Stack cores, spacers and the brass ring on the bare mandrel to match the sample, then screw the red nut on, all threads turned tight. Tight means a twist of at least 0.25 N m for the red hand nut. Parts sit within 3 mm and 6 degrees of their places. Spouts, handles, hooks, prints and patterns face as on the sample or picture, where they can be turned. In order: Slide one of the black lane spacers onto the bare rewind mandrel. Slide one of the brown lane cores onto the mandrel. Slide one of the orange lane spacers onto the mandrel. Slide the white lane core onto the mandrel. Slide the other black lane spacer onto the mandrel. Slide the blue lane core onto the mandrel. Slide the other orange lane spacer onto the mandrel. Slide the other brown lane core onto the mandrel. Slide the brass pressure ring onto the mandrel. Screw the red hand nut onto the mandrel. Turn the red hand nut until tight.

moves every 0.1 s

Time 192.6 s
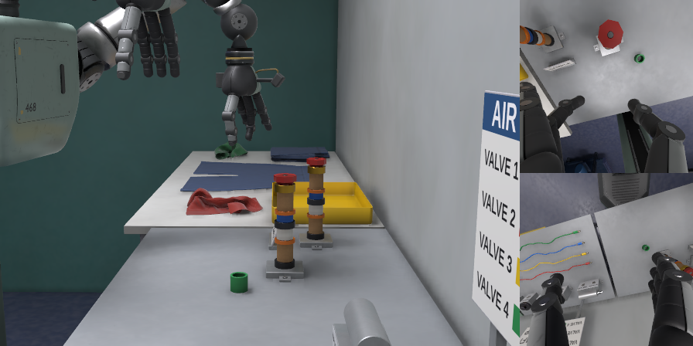C510 R457499488500600500520500598126t500425645i523574647m500574647r477574647e389429455 L490536579500600500461500408064t500542645i523400631m500460647r477400632e456446644

done
